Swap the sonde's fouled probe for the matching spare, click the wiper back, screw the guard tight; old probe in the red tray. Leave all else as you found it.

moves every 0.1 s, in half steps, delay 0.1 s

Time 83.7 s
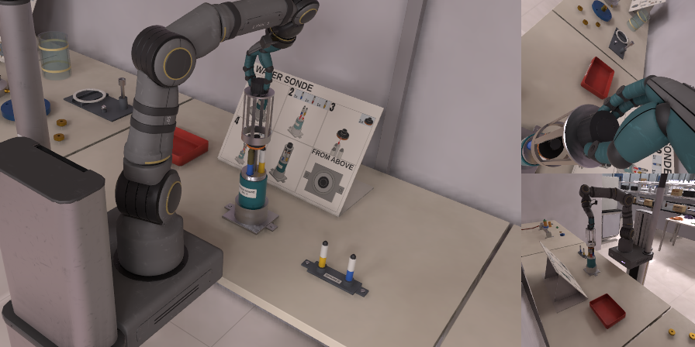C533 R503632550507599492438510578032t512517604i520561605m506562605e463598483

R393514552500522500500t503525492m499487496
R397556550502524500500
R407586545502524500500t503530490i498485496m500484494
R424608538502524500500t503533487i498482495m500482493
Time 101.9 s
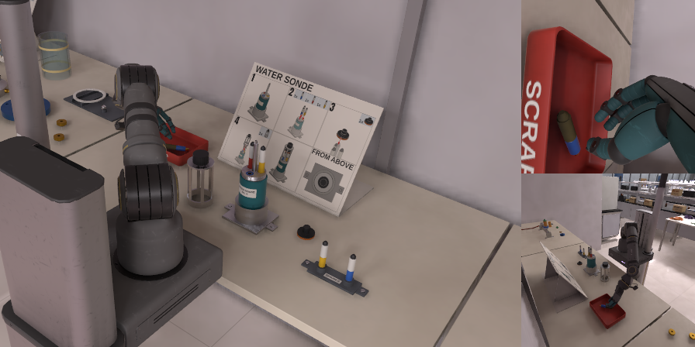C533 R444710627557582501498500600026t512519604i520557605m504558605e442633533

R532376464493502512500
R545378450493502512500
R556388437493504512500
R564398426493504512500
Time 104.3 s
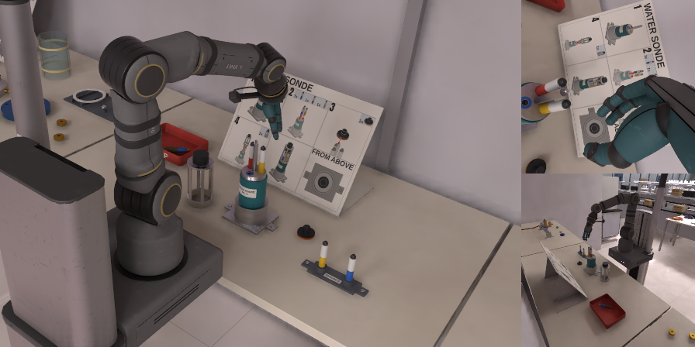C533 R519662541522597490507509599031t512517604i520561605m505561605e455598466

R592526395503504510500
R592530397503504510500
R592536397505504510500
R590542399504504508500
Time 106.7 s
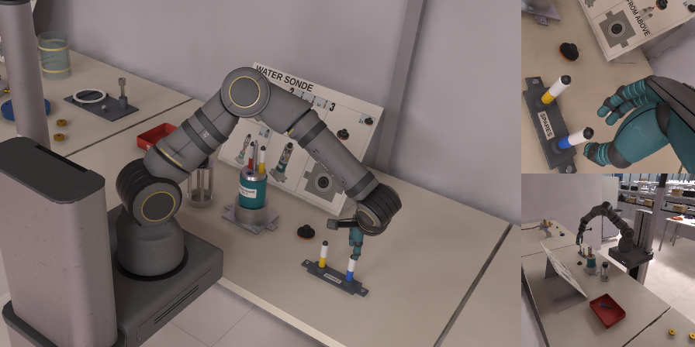C533 R562701491500600500512500599031t512517604i520560605m505561605e500617493

R498546502i500496500m500495500
R500544502t500504500i500496500m500496500
R500530502i500496500m500496500
Rt500503500i500496500m500495500
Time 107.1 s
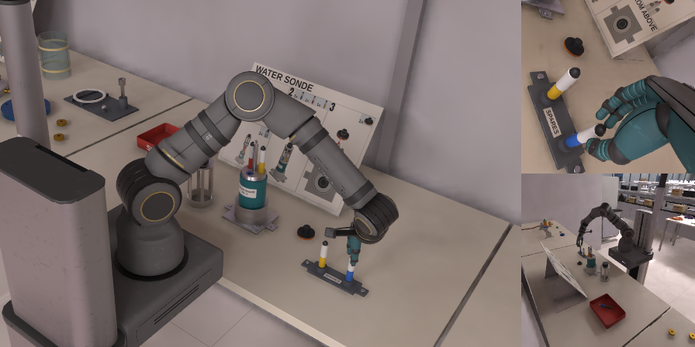C533 R562707491500600500512500599021t513522604i520556605m505556605e502619493

R500506500t500503500i500496500m500496500
Rt500503500i500496500m500496500
Rt500504500i500496500m500495500
Rt500504500i500496500
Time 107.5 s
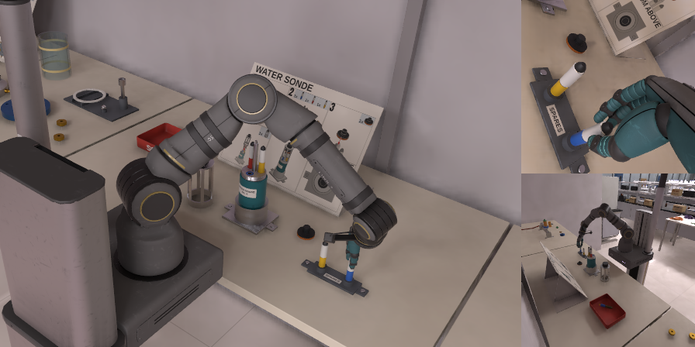C533 R562710491500600500512500599012t513526604i520551605m505550605e503620493

Rt500499500i499495500m500501500
Rt500504499i499498500m500498499
Rt501513496i498496498m500494497
Rt502517494i499495497m499493497
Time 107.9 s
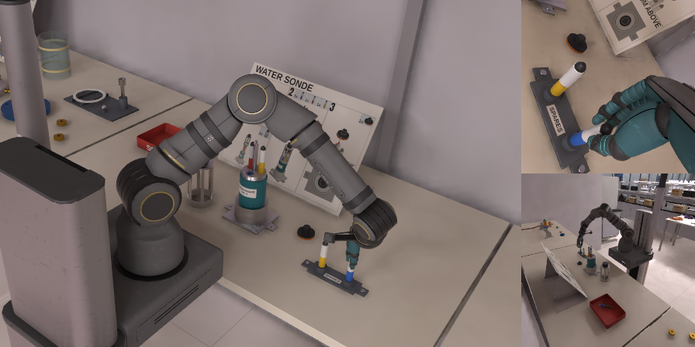C533 R562710491500600500512500599009t513526605i520548606m505549605e503620493

R500494500i499494497
R500486500t501515495i499493497m499492497
R498470502500496500500
R498448504500492500500t501513496e484484503
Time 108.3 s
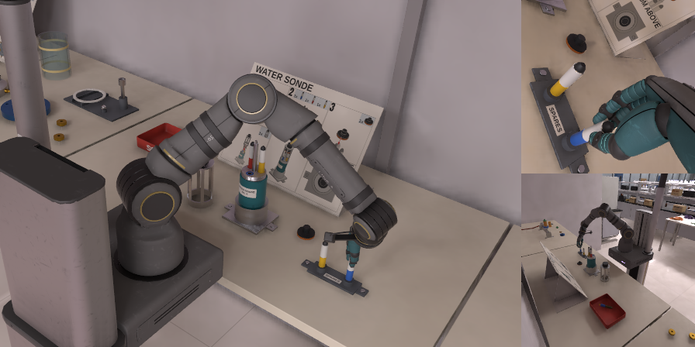C533 R562709491500600500512500599007t513529604i520549605m505548605e503620493

R489424511500482500500
R479400523500472500500
R462390538500464500500t500515495i498492498
R447388549500458500500t501517494i498491497m500492496
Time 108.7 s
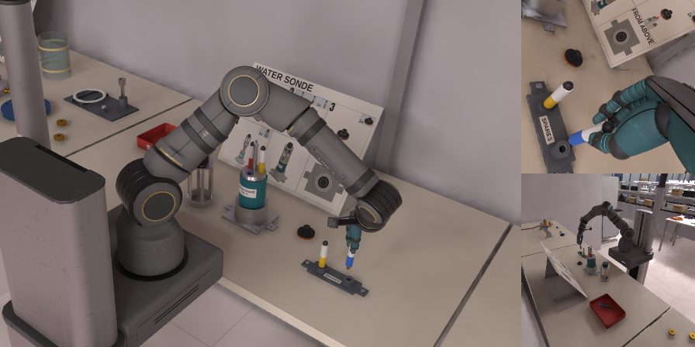C533 R560696493501600500501500600007t513529604i520548605m505547605e496613493

R436396560500456502500t501519492i498490496m500490495
R428406568500456502500t501520492
R422414576500456502500
R417420579500456502500i497490496
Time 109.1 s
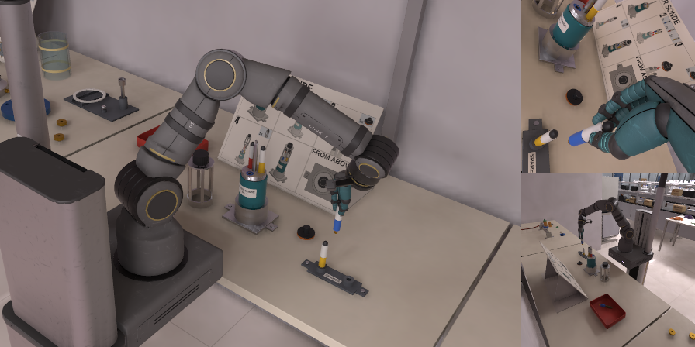C533 R549679503501600500477501597006t513529604i521548605m505548605e484605492

R415426583500456502500
R413432585500456502500
R411436585500458502500
R409440587500458502500
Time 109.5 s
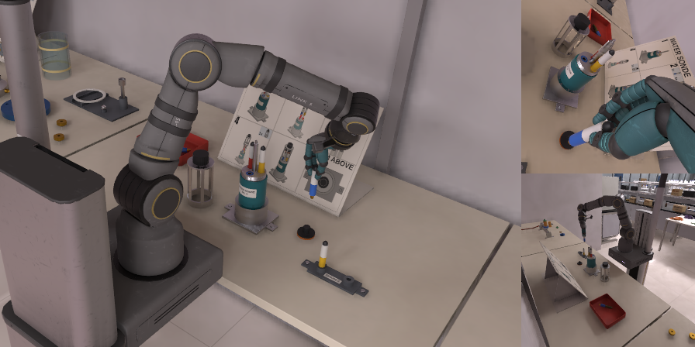C533 R537668515501600500456501590006t513529604i520548605m505548605e476601489

R409446589502458502500
R407450589502456500500
R407456591502456500500
R405460591500456500500
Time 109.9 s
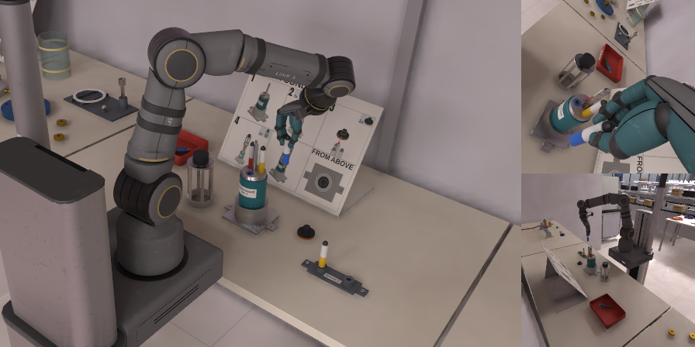C533 R519657531501600500433501574006t513529604i520548605m505548605e467599485

R415480581500462502500t500517493i498491496m500491495
R434506564500470502500t501519492i498490496m499490495
R460522540500482502500t500513495i498493497m500493496
R481518521
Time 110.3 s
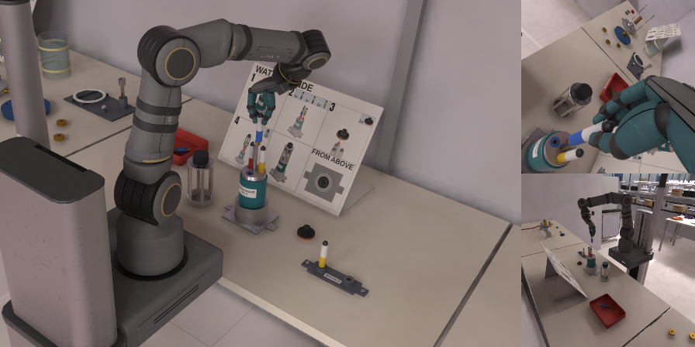C533 R506655544500600500419501559006t513529604i520548605m505548605e466599486

R494510508502496500500
R500502502i499493498
hold
hold
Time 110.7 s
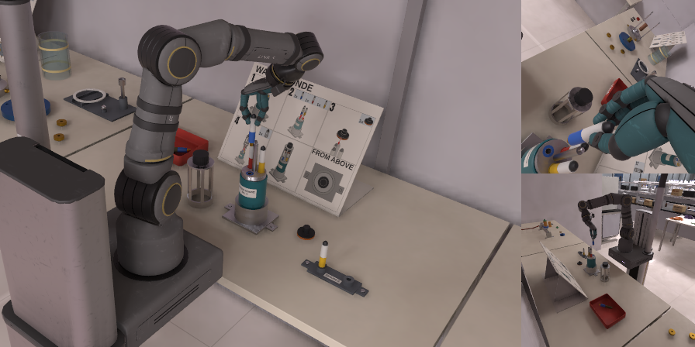C533 R504657545500600500417500556007t513528604i520548605m506548605e466599487

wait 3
R502500498
hold
hold
R502524500506500502500
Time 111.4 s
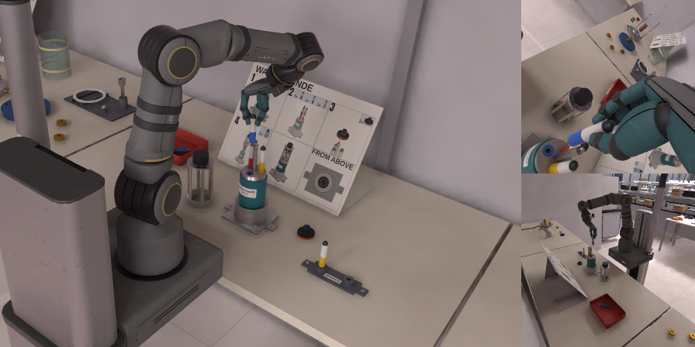C533 R504657545500600500417500556007t513529604i521548605m506548605e466599487

R502550500510500503500
R502578500510500503500
R502586500
R502578500t501515495i498492497m499491496
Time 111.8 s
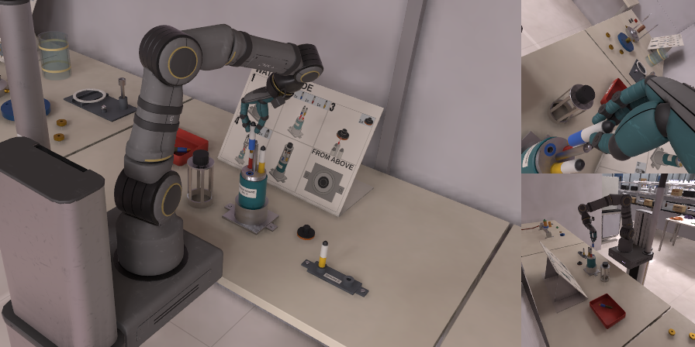C533 R504665545499600505417496556007t513529604i521548605m506548605e467599488

R502562500t501518494i497491496m499490495
R502542500t501519493i497490496m498489495
R500528500t501513496i498493497m499491496e499504514
R500514500
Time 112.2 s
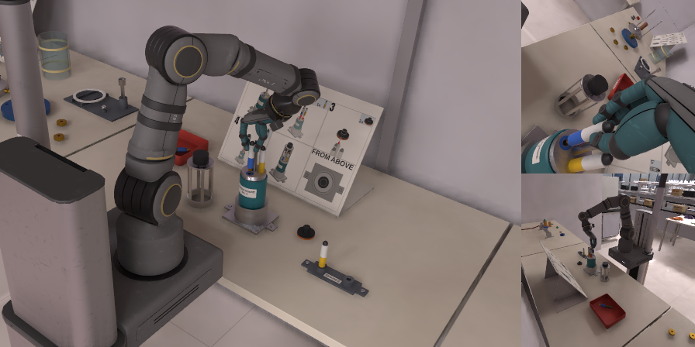C533 R504675545499600505417496556006t512529604i520548605m505548605e468600491

Rm500492496
hold
hold
hold
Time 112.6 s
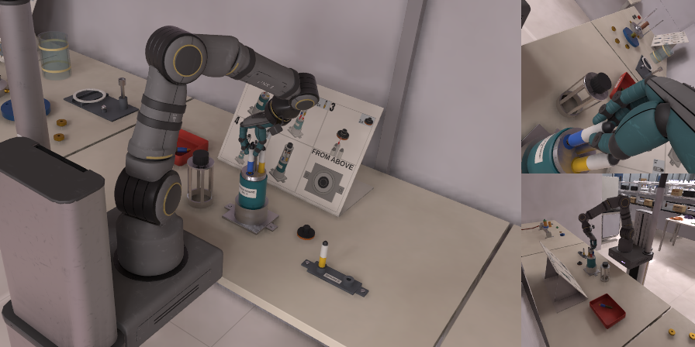C533 R504677545499600505417496556007t513528604i520548605m505548605e468600492

R502506500
R500512500
R500518500500500498500
R500522500t501516494m500492496
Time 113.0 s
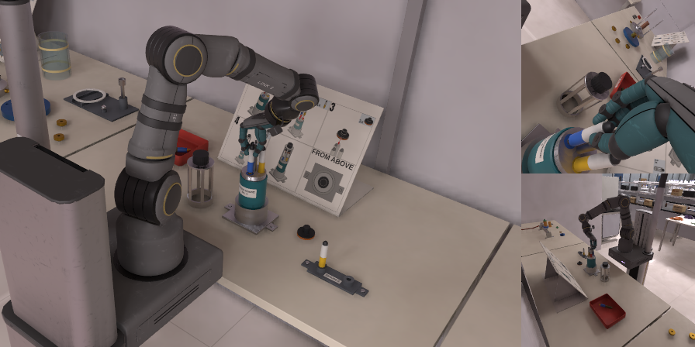C533 R504678545499600505417496556006t513528604i520547605m505548605e468600492

R502522500t501518493i498492497m500491495
R502524500t502520492i498491496m499490495
R502522500m499489495
hold
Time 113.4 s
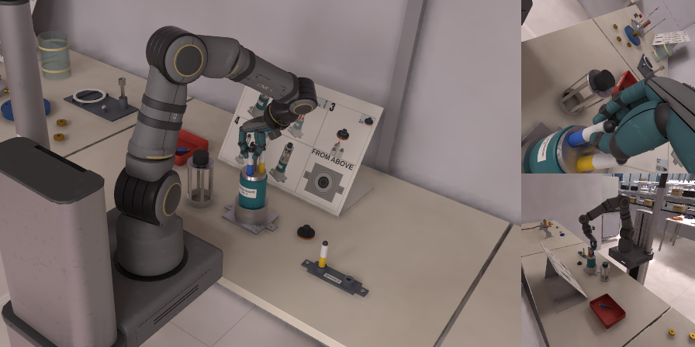C533 R504679545500600506417497556006t512530604i520548605m504548605e468600493

R502508500t502518493
R502500500t503519493m500490496
R502496500
R502494500
hold
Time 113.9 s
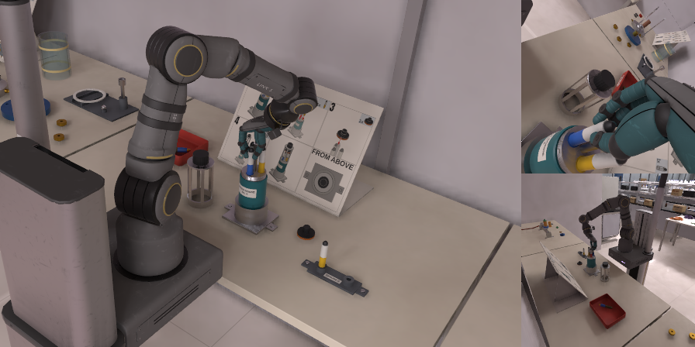C533 R504679545500600506417497556006t513529604i520548605m505548605e468601492

Rt502516493i498492497m500491495
Rt501514495i498492498m500492496
Rt502516494i498491497m500491495
Rt502519493m500490495
Rt502520492i498490496m499489494
Rt501510496i499495498m499494497
Rt499500500i499500500m499500500
R500500500t500499500i500501500m501501500
Rt500499500i500502500m501502500
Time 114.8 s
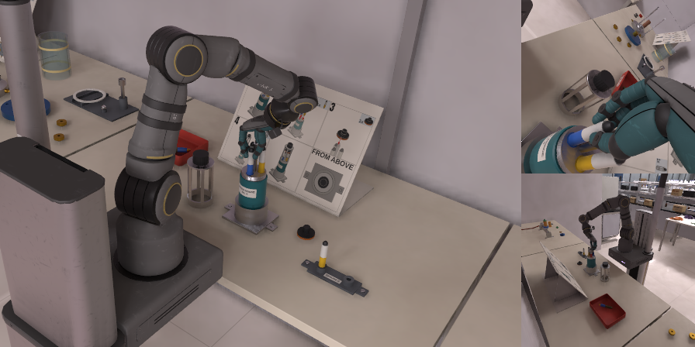C533 R504679545500600505417497556010t513527604i521550606m505550606e468600492

Rt500498500i500502500m500502500
Rt500497500i500503500m500503500
R502484500t500491500i499509500m500510500
R502458500t500487500i499513500m500514500
R512428497500508500500i499512500
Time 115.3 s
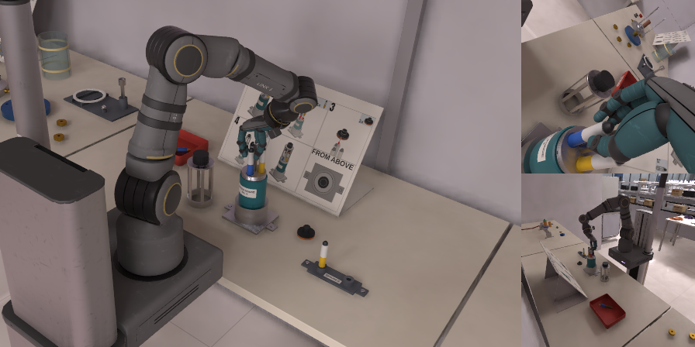C533 R504678545500600505417497556022t513522604i520556605m505556606e468600491

R529408492498524502500i500507500
R557426483498542502500
R588472475498558502500
R606528468498566502500
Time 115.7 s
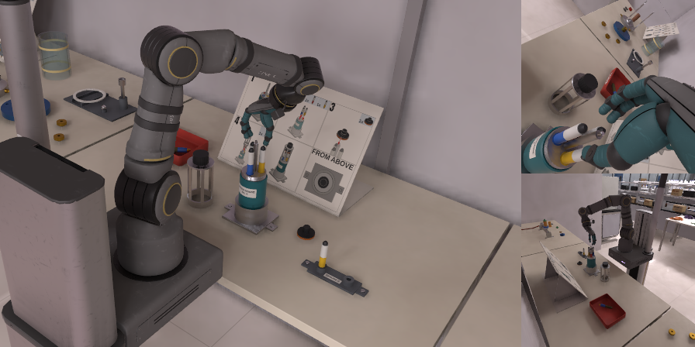C533 R510665544500600505427497568039t513513604i520565606m505565606e467599487

R610568468496570500500
R600594470496572500500
R590608473498572500500
R577620476498572500500
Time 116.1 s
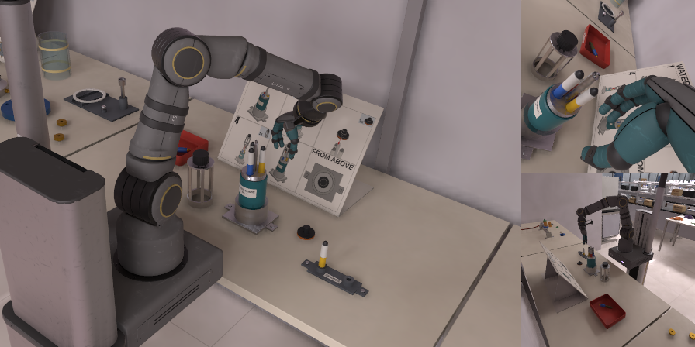C533 R527675539501600502459498591040t513513604i520565606m505565606e472601492

R567628480498572500500
R553634485498572500500e535528548
R541638488498572500500
R529632490498568500500
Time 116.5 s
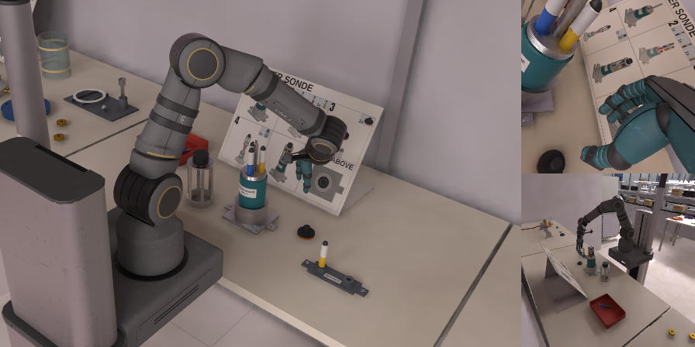C533 R538696536500600502499498600040t513513604i520565606m505565606e479606500

R518620493498560502500
R508590492498546502500
R502554496498526500500
hold
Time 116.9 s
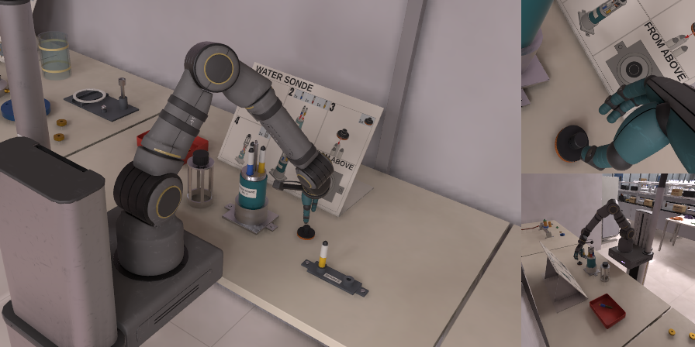C533 R541715535499600501531500595040t513513604i520565606m505565606e484611505

hold
hold
hold
hold
hold
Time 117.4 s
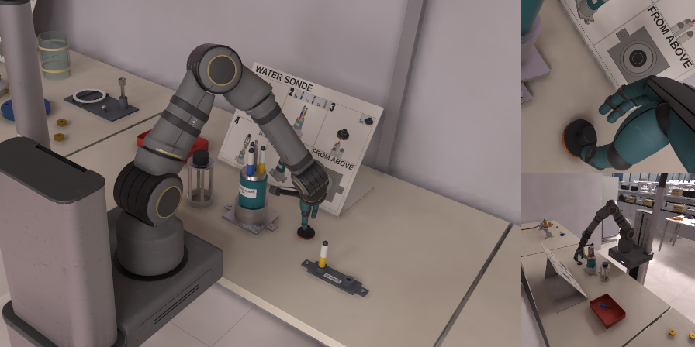C533 R541716535500600500533500594040t513513604i520565606m505565606e484611506

R500514500t500506501i500494500m500494500
R500526500t500512501i500488500m500488500
R500534500t500512500i500487500m500487500
R500532500t500512499i500488499m500489499
R500524500t501508498i499496499m500496498
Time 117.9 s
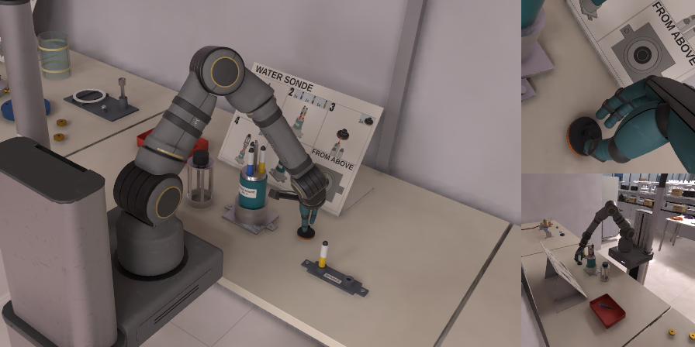C533 R541720535500600500533500594017t513524605i520553606m505553606e486613507

Rt500499500i500499500m500499500
Rt501509497i499495498m500495498
Rt502519493i498490496m500490496
Rt503526489i498487495m499487494
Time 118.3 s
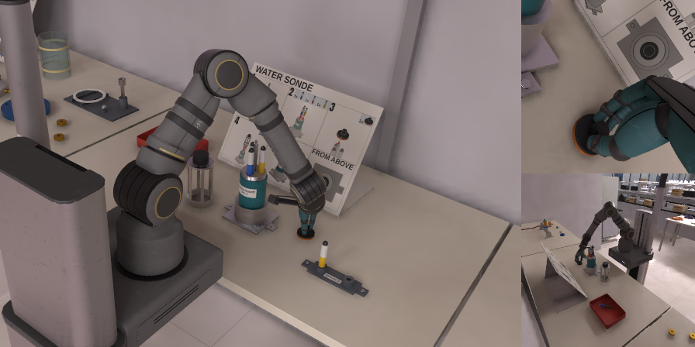C533 R541722535500600500533500594012t513526604i520551605m505551605e487614508

hold
Rt502524490
hold
R500494500
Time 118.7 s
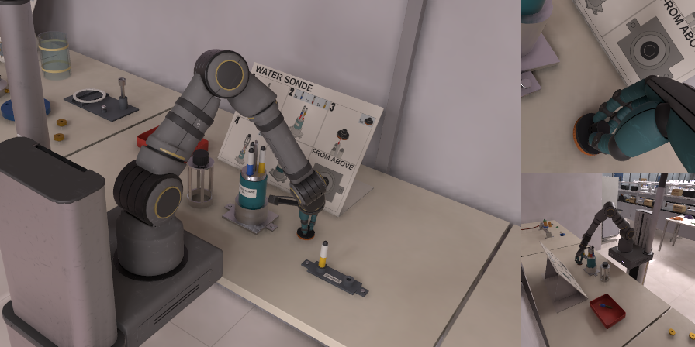C533 R541723535500600500533500594008t513528604i521549605m504549604e487614508

R500482500
R500456500
R498422502
R492392504
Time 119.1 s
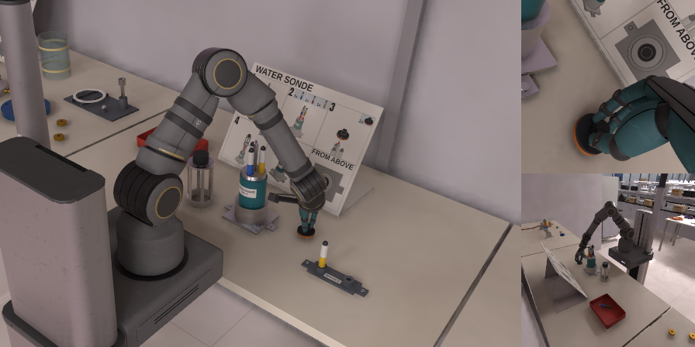C533 R541719535500600500533500594008t513528604i521550605m504549604e484611505

R484372507
R473364510
R465362514
R455366519
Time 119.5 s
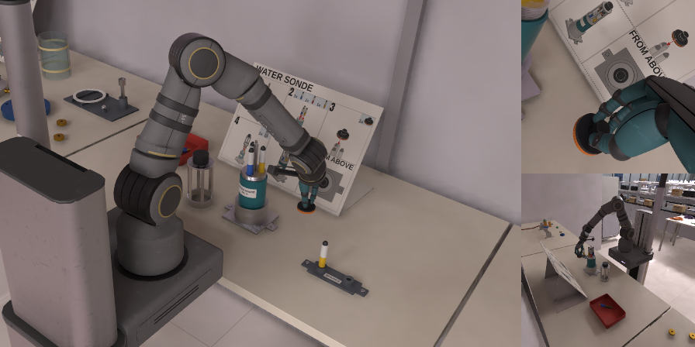C533 R538698536500600500533500594008t513528604i521550605m504549604e471601493

R445370523
R434376528
R424382532
R414394537i497487495
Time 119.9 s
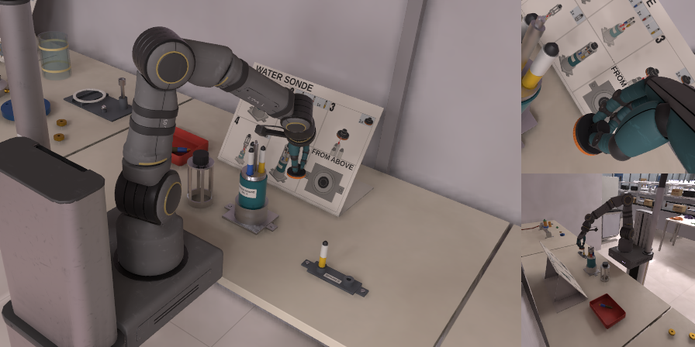C533 R528676540500600500533500594008t513528604i521550605m504549604e461597473

R401408542
R404440541
R418482535
R442512525
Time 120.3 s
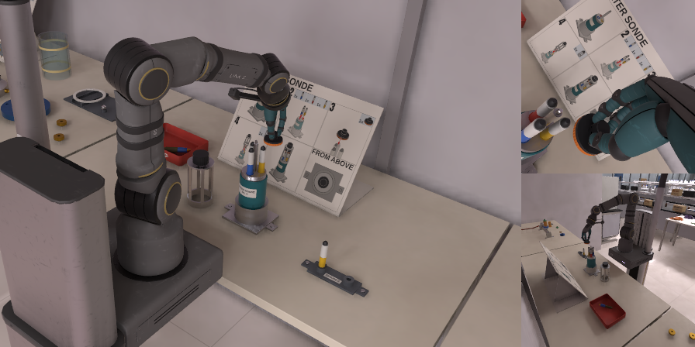C533 R514663546501600500533500594008t513528604i521549605m504549604e456598464

R469516514
hold
hold
hold
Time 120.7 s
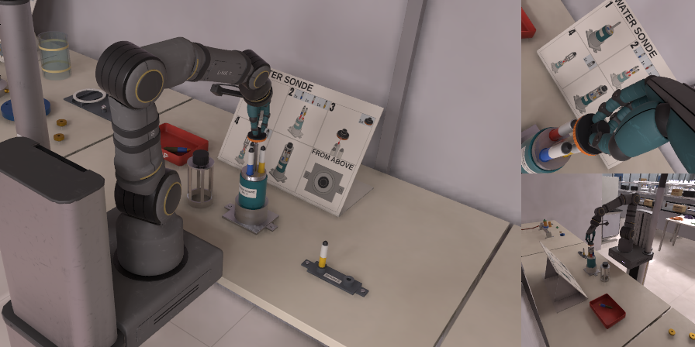C533 R506664549500600500534500594008t513528604i521549605m504549604e454599463

hold
R502504502502500502500
R502508502504500502500
R502514502
R502516500
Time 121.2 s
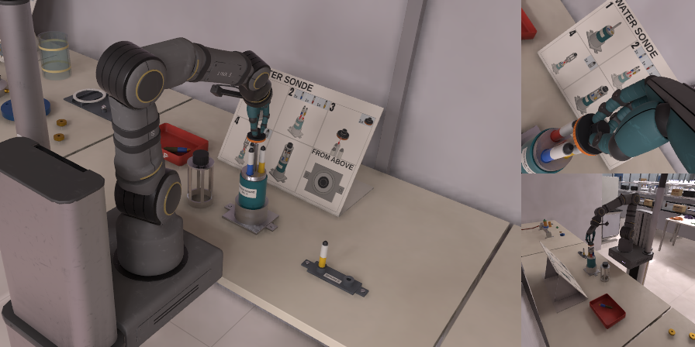C533 R506665549499600501533499594008t513528604i521549605m504549604e455599463

R502516500
R502514500
R502512502
R502512500
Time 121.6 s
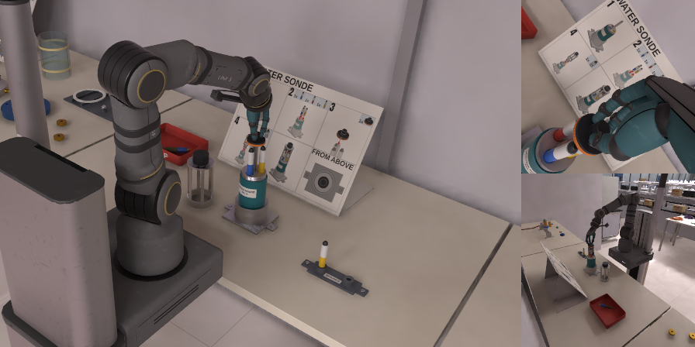C533 R506667549499600502533499594008t513528604i521549605m504549604e455599463

R502514500i496487494m501490495
R502516500
R502518500
R502522500
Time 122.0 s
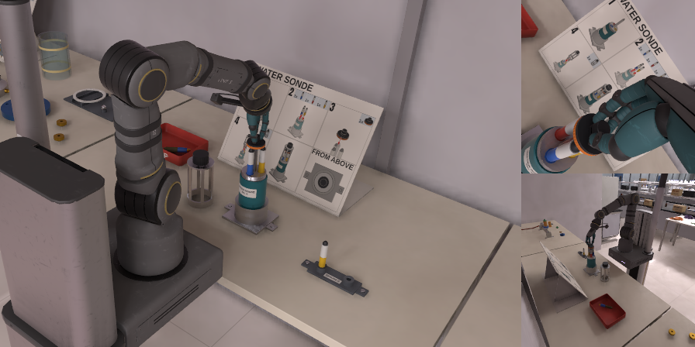C533 R506669549499600502534498594008t513528604i521549605m505549604e456598464

R502522500
Ri497489496m500489495
R500512500
R500504500
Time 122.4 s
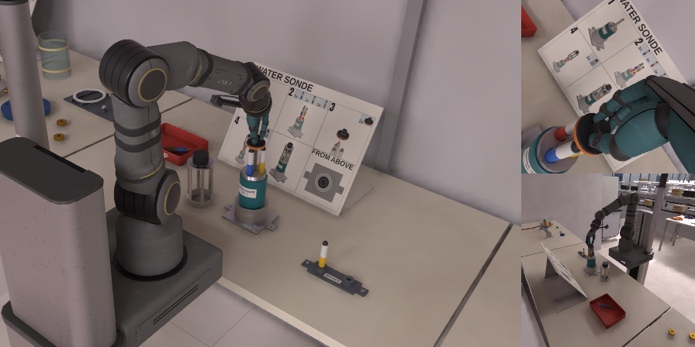C533 R507670549500600503534497594009t513528604i520550605m505550604e456598464

R500500500
R500498500
R502498500
hold
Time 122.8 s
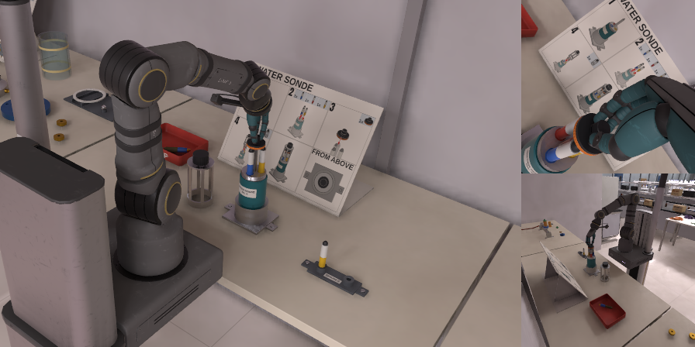C533 R506669549499600502533498594009t513528604i520550605m505550605e455599464

hold
Rt502518493i498490497m500491496
Rt501506498i499497499m500497499
R502502500t500499500i500501500m500501500
Rt500499500i500501500m500501500
Rt500499500i500502500m500502500
R500498502500498500500t500498500i500502500m500502500
R494480506496496500500t500494500i500505500m500506500
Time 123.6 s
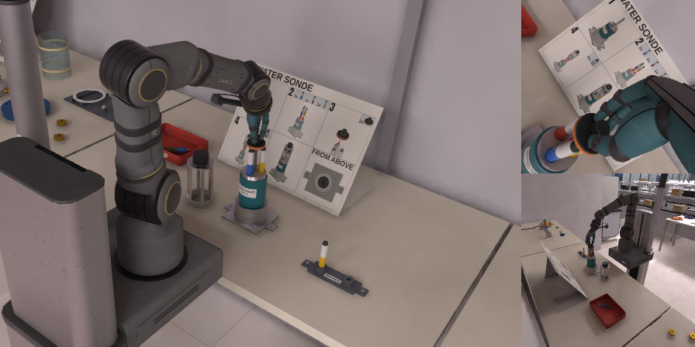C533 R507669549499600502533498594014t513526604i520553606m505552605e455598464

R481466511492490502500t500488500i500511500m500513500
R452480527484478505500t500485500i500515500m500516500
R421512544476464507500t500483500i500517500m500517500
R399544554474454504500t500484500i500515500m500515500
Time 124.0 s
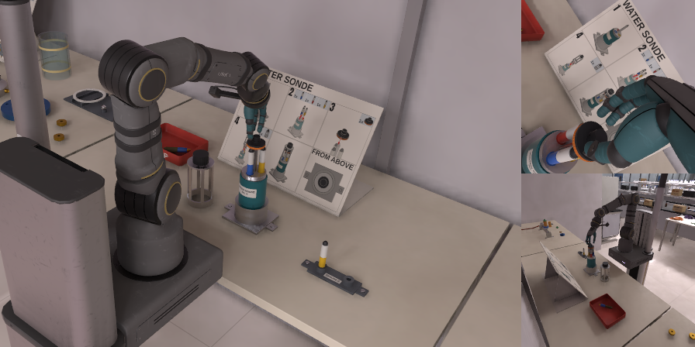C533 R502666551498600496526504596040t513513604i520566606m505567605e456598466

R393560556480450503500
R395570554490450501500
R401574548498450500500
R418576539504456500500
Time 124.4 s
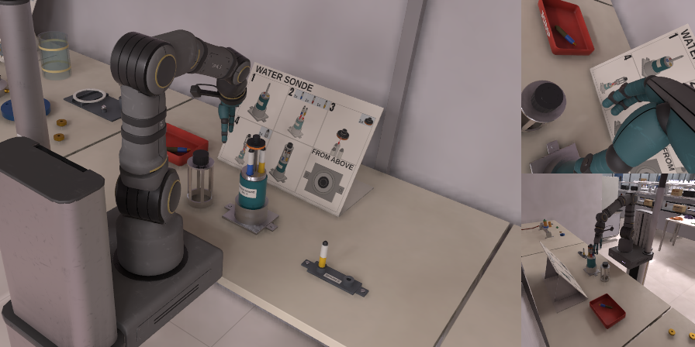C533 R484676560500599485498515599065t513500604i520578606m505579605e458597476

R436568528508464500500
R463548516508478500500
hold
hold
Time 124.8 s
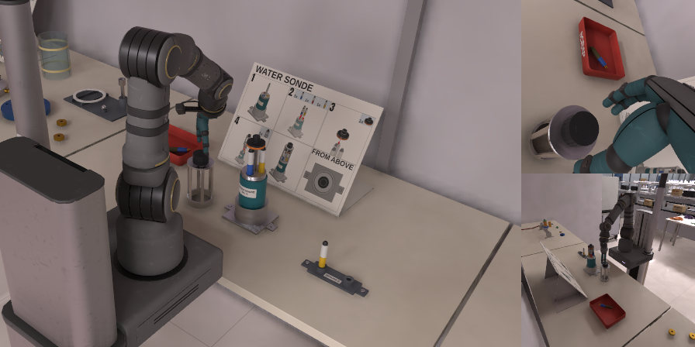C533 R474686564503599488479512597066t513500604i520578606m505579605e459597481

hold
hold
R500514498500500502500t500504500i500499500m500497500
R496530498t500510500i500493500m500492500
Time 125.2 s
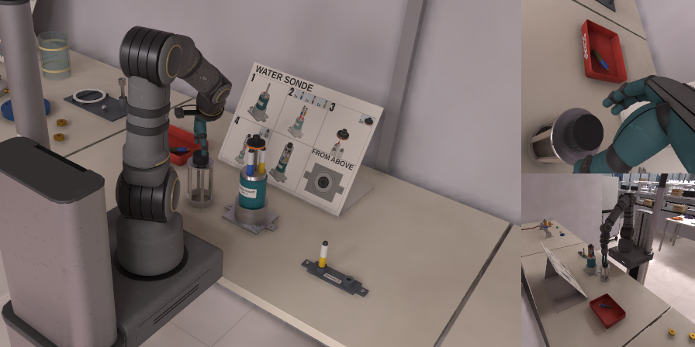C533 R473687565503599489478511597065t513500604i520578606m505578605e459597481

R496540498t500514500i500489500m500488500
R496538498t500513500i500490500m500488500
R498524498t500512500i500490500m500488500
R500512500t500503500i500495500m500495500
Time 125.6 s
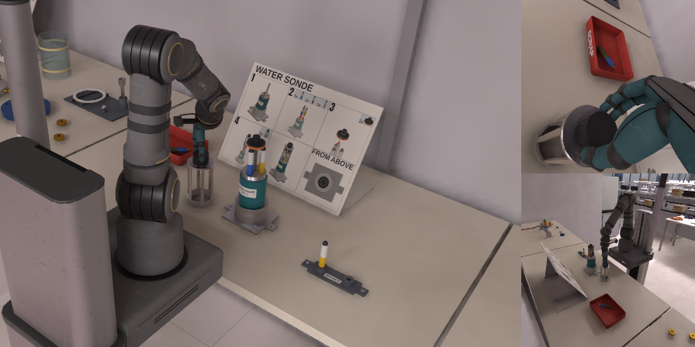C533 R473693564502599489478512597037t513515604i520566606m505564605e459598485

R502504500t501509499i499495499m500496499
Rt502525493i498489497m500489496
Rt504539483i498481494m500482492
Rt504540481i498481494m500481492
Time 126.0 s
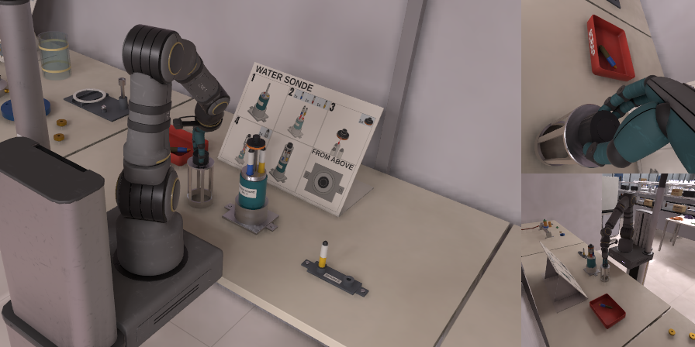C533 R472694564502599489478511597032t513518604i520562605m505563605e459598485

Rt503536485i498482495m500481493
Rt502529489i498485496m499483495
R500494500500498500500t502530489
R500484500
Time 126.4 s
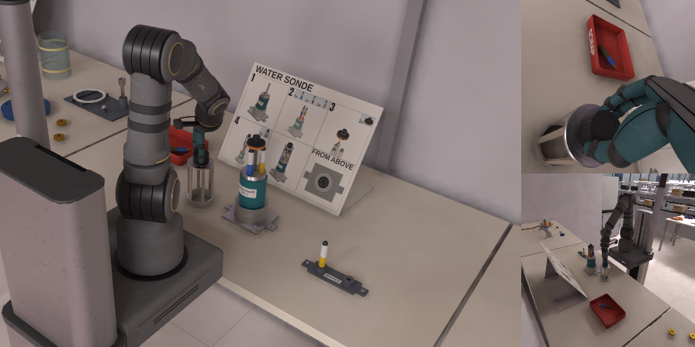C533 R473693564502599489478511597031t513518604i520562605m505563605e459598485

R502462500500494500500t502526491i499487497m500485495
R504430500500488500500t502528490i499486497
R506402498500480500500t502530489m500484494
R510378497500474500500t502531488i498484496m500483494
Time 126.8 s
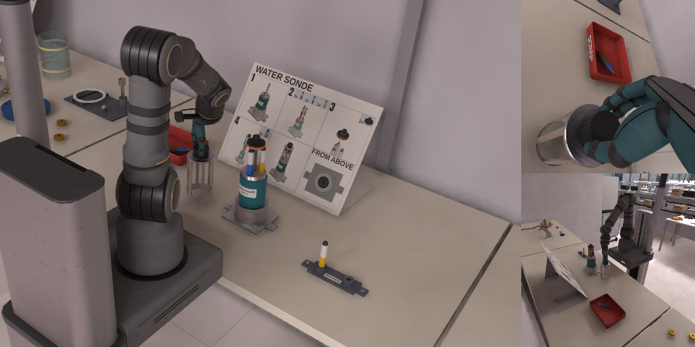C533 R473684564503599489472511595031t513518604i521562605m505563605e459597480

R514368493500470500500t502530489i498485496
R521364491500470500500t502529490m500484495
R529366488500470500500t502528490i498486497
R535368484500470500500t502527491
